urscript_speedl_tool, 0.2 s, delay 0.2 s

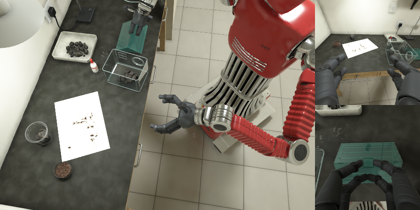R -133 977 890, -37 93 5, 15 0 99, 20, tips 19 -16 146, 18 20 146, -18 5 142, -18 -5 142. L -3 849 368, -88 41 26, 26 -4 96, 103, tips 18 60 146, 18 -59 147, -18 -60 147, -18 60 147. Camera 1808, -1 90 43, 100 1 0

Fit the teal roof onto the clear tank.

speedl(in_tool([0.088, -0.002, -0.206, 0.00, 0.00, 0.00]), a=5) # right
rq_move(245) # right
set_thumb([0.000, 0.000, 0.000]) # right
set_index([0.000, 0.000, 0.000]) # right
set_middle([0.000, 0.000, 0.000]) # right
set_ring([0.000, 0.000, 0.000]) # right
speedl(in_tool([0.000, 0.000, 0.000, 0.00, 0.00, 0.00]), a=5) # left
rq_move(45) # left
set_thumb([0.000, 0.000, 0.000]) # left
set_index([0.000, 0.000, 0.000]) # left
set_middle([0.000, 0.000, 0.000]) # left
set_ring([0.000, 0.000, 0.000]) # left
